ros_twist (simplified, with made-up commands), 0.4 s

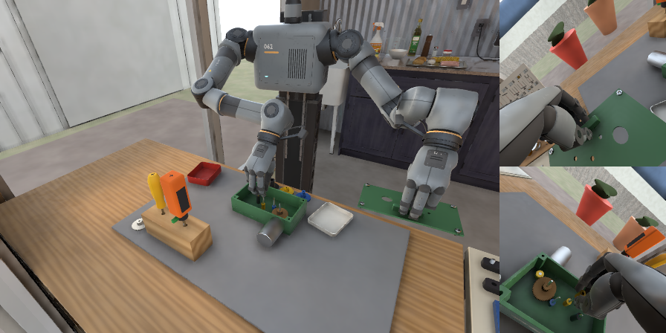R 585 90 92, -1 1 -100, 99 -17 -1, 4, tips 16 37 123, 24 58 124, 6 57 124, -14 43 56. L 615 446 163, 0 0 -100, -99 16 0, 6, tips 18 -37 124, 25 -60 124, 6 -58 124, -13 -38 60. Camera 1143 325 548, -76 -38 -53, -42 91 -4

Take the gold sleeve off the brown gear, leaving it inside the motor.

right_twist: {linear: {x: -0.001, y: -0.001, z: -0.028}, angular: {x: 0.00, y: 0.00, z: 0.00}}
right_gripper: {position: 0.000}
right_thumb: {thumb_x: 0.000, thumb_y: 0.000, thumb_z: 0.000}
right_index: {index_x: 0.000, index_y: 0.000, index_z: 0.000}
right_middle: {middle_x: 0.000, middle_y: 0.000, middle_z: 0.000}
right_ring: {ring_x: 0.000, ring_y: 0.000, ring_z: 0.000}
left_twist: {linear: {x: 0.000, y: 0.000, z: 0.000}, angular: {x: 0.00, y: 0.00, z: 0.00}}
left_gripper: {position: 0.000}
left_thumb: {thumb_x: 0.000, thumb_y: 0.000, thumb_z: 0.000}
left_index: {index_x: 0.000, index_y: 0.000, index_z: 0.000}
left_middle: {middle_x: 0.000, middle_y: 0.000, middle_z: 0.000}
left_ring: {ring_x: 0.000, ring_y: 0.000, ring_z: 0.000}
